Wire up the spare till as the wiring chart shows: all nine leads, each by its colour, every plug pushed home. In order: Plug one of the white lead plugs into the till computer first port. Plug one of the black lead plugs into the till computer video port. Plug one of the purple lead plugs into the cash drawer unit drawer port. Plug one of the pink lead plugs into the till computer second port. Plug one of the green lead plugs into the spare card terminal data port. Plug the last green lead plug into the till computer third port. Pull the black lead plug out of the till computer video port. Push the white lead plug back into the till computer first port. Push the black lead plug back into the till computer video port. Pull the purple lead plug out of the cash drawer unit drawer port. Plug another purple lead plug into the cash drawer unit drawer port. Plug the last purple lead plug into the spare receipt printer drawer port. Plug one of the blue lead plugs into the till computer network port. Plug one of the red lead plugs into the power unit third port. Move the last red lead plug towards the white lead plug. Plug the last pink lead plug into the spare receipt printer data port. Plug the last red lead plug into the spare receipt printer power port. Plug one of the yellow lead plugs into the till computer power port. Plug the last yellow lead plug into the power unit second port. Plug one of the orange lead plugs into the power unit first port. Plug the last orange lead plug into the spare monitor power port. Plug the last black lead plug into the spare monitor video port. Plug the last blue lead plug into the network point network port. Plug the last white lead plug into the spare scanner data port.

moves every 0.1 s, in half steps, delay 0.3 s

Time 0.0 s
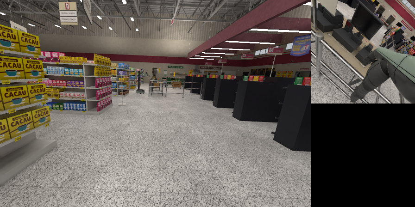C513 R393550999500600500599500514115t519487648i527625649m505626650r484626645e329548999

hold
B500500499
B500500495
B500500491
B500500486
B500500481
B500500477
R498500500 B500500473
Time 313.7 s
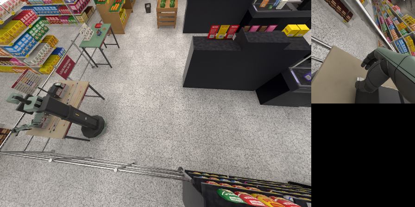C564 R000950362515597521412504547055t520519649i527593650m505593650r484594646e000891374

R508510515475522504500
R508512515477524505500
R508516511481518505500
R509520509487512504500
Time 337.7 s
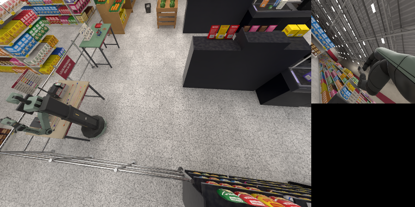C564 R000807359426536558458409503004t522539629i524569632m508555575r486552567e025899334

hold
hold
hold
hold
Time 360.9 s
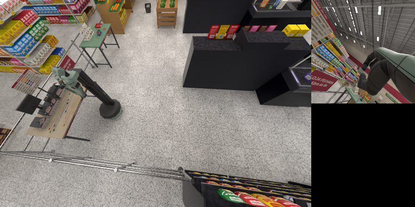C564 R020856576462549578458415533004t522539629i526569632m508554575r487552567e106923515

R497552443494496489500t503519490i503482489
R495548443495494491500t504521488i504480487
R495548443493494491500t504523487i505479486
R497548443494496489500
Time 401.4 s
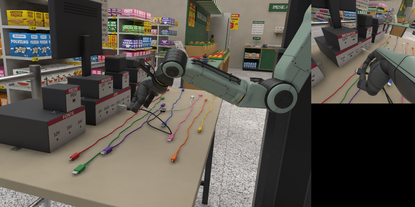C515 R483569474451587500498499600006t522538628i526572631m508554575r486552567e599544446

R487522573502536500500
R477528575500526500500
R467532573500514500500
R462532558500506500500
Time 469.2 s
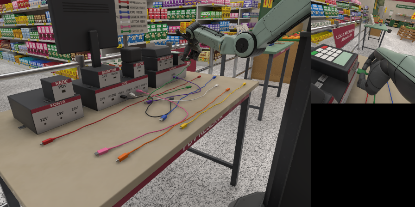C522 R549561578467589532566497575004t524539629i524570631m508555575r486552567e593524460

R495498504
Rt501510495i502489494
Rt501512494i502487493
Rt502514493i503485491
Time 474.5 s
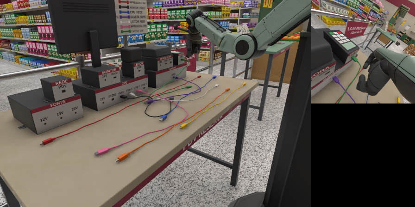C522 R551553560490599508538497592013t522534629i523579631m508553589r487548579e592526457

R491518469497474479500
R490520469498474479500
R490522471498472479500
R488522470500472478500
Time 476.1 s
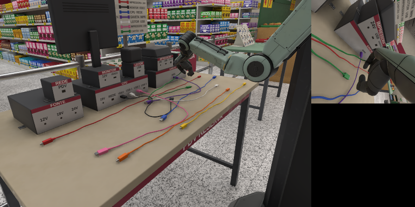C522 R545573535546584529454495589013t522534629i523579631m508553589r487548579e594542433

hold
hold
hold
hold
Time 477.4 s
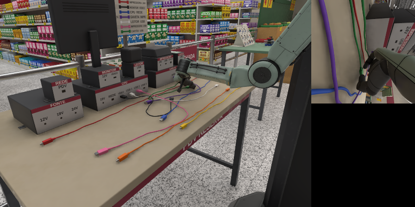C522 R548590534563562547443494582013t522534629i523579631m508553589r487548579e595545427

Rt502501501i500498500
Rt502504501i501495500
R500506500
Rt502504500i501495500
Ri501495500
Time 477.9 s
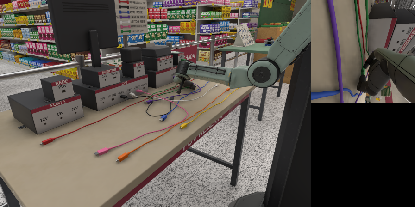C522 R547591534563561548443494582012t520534628i523578631m508553589r487548579e595545427

Ri501495500
Rt501502500i501494500
Rt501502500i501494499
Rt501502499i501495498
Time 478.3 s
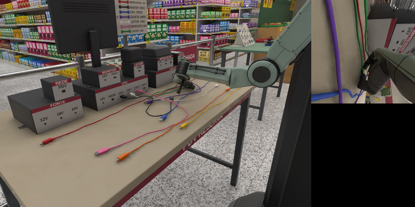C522 R547590535563561548443494582006t521538629i524574631m508553589r487548579e595545427

Rt502511495i502488493m500500497r500501497
Rt503518491i504481489m500500496r500500496
Rt503520489i504479487
Ri504479488m500500496r500500497
Rt503520489m500500496r500500497
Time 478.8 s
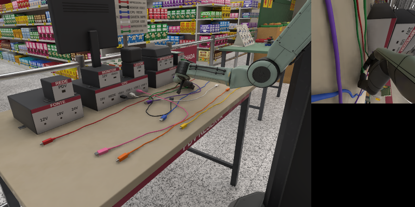C522 R547590535563561548443494582003t522540628i524571630m508553587r486549578e595545427

Rm500500496r500500497
Rt503520489m500500496r500501497
R501506497i503478487m500500496r500501497
R500488496
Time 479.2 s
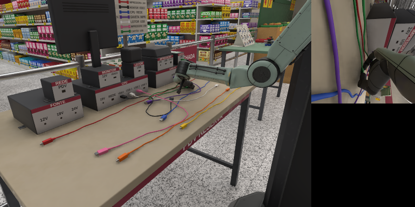C522 R547590535563561548443494582003t521540628i525571631m508553582r487549574e595545427

R496466493497496499500m500501497r500501497
R492452488500486500500t503520490i503479488
R491456482500474500500t503516493i502483491m500501497r500501497
R488462479502468499500t503515493i502484491r500501498
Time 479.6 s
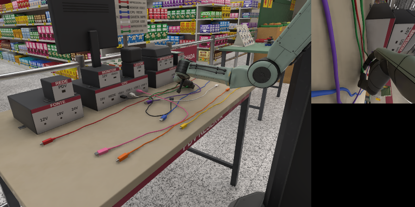C522 R547588534563561548443494582003t521540628i525570631m508553578r487550570e595545427

R485466478502466499500t503517491i502482489r500502499
R481470478500466500500t503519490i503480488r500501500
R480474477500466500500t504522488i504479486m500500501
R479478475502466499500i502478486
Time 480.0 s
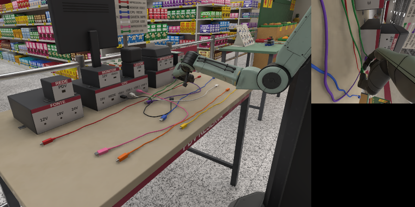C522 R544579530552561560427494569003t521540629i525570632m508554575r486551567e601549421

R476480474502466499500t504523488
R476482474500466500500
R474484475500466500500
R473488476501464502500
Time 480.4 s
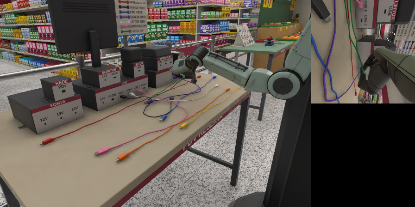C522 R538573525534560572412494547003t521540629i525570632m508554575r486552567e608552416

R473490476501464502500
R473492476500466500500
R471494476498466501500
R471496476498464501500
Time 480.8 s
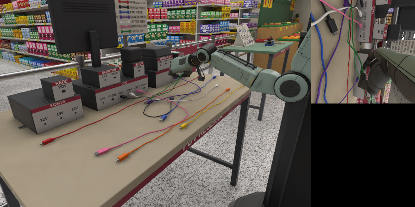C522 R531570520513560579402494521003t521540629i525570632m508554576r486552567e613554412

R472498478500464500500
R470500479500466500500
R468502480498466501500
R467502483498464501500
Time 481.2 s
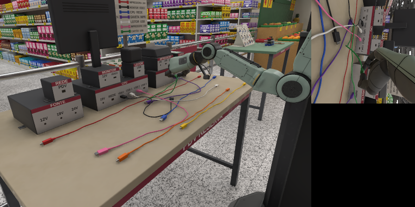C522 R524568514492559580400494494003t521540629i525570632m508554576r486552567e615554412

R467504483498464501500
R466506485498464501500
R467506487498464501500
R465508488498466501500
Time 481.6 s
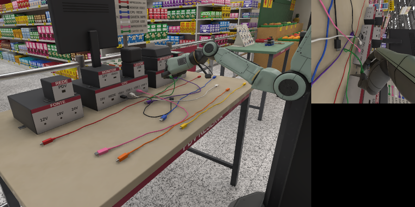C522 R516568510471559575405494468003t521540629i525570632m508554576r486552567e614554415

R464510491500466500500
R463512493500464500500
R462512496498464501500
R459516502498470501500
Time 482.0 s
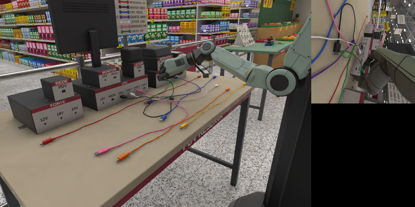C522 R507570506452559565417494444003t521540629i525570632m508554576r486552567e611551421

R454520507498476501500
R453524514
R460526517500496500500
R477516511
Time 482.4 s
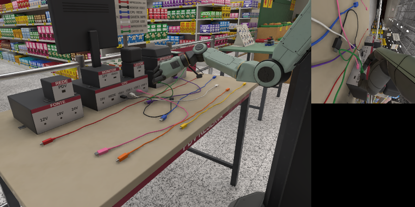C522 R498573505437558551434493426003t521540629i525570632m508554576r486552567e604546431

hold
Rt505521489i503479486
Rt504517492i502483490m500500499r500501499
Rt504512494i502487492m500501498
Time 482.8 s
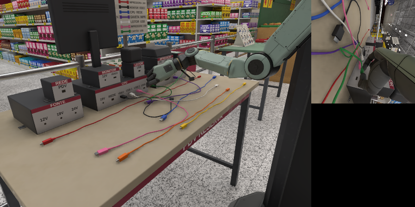C522 R490577508435558548437493423003t521540629i525570632m508554576r486552567e597541438

Rt503511495i500488493m500501499
Ri499488493
R500500500m500499501r500499501
hold
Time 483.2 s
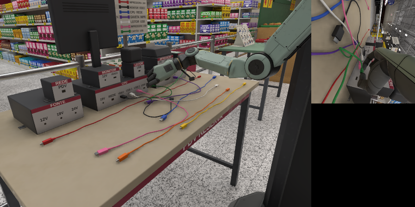C522 R490577508435558548437493423003t522540629i527570632m508555574r486553566e597541438

hold
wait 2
R497512504497500499500
R494522505495500498500
R491522509495500498500
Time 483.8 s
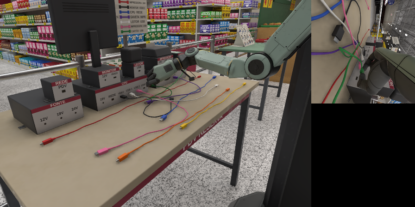C522 R490577508435558548437493423004t523539629i524570631m508554575r486552567e597541438

R489518510
R489512510497500499500
R490508507
R492502506
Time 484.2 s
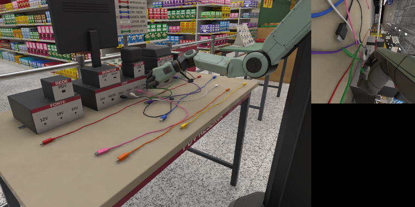C522 R489581509435561547437491423004t523539629i524570631m508554575r486552567e596539440

R494502505
R495500507
R495498507
R494500505
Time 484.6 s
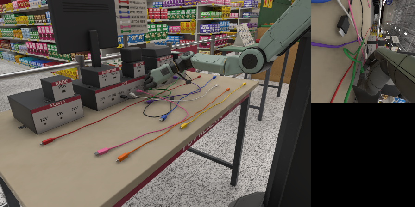C522 R487583511436561546437491423004t523539629i524570631m508554575r486552567e593537443

R494500505
Rt501515493i503487493m500500501
Rt501517492i503485492
Rt501519491i503483491
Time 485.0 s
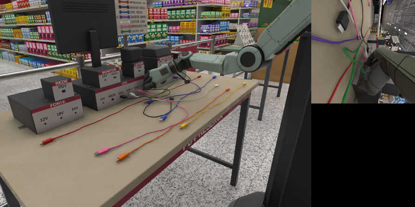C522 R485583512436561546437491423004t523539629i524569631m508554575r486552567e592535445

Rt501521489i503481489
Rt502523487i503479486
R496502502502500499500i501478486
R494500505504502498500i503478486
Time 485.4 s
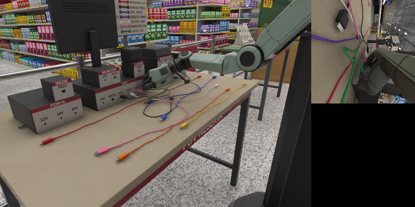C522 R485583512436561546437491423003t523539629i526570631m508554576r486552567e592535445

R494500505506502499500
R494500505506502499500
R493500508
R491498509
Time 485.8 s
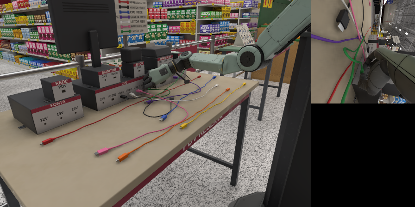C522 R485583512436561547436492423003t521540629i525570632m508554576r486552567e591535445

R491498509
R489500510
hold
R490500512
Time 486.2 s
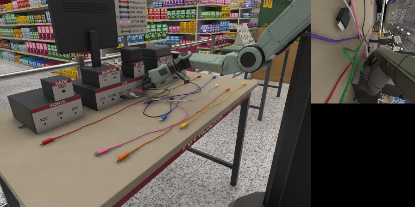C522 R485583512437560549436494424003t522540629i525570632m508554576r486552567e591535444

R489500510
R491500509
R491498509
R489498510
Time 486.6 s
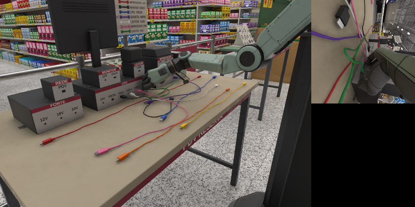C522 R484583513437560549436494424003t522539629i525570632m508554576r486552567e591535445

R488500512
hold
R488500512
hold
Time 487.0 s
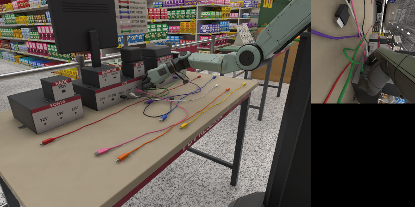C522 R484583513437560549436494424004t522539629i525570632m508554576r486552567e590534445

hold
R493500508t501512495i502488494
R497498504t499500500i500499500
R499498503t500499500i500501500
R499496503
R502490499t500499500i500501500
